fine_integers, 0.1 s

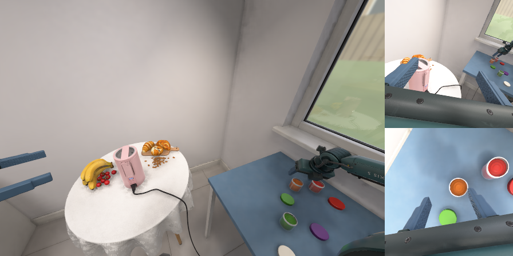R 426 -600 877, 37 -16 -92, -50 -87 -5, 70. L 417 322 1135, 62 -76 -19, -78 -63 -1, 110. Base. Camera 118 -16 1388, 84 -16 -51, -18 -98 0
42648,-59974,87665,29146,-7927,6212,7000,41716,32243,113474,18690,-9005,15534,11000,0,0,0

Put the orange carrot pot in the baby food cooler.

41947,-61911,86672,28724,-8444,5636,7000,41734,32234,113468,18695,-9005,15531,11000,-21,10,-2
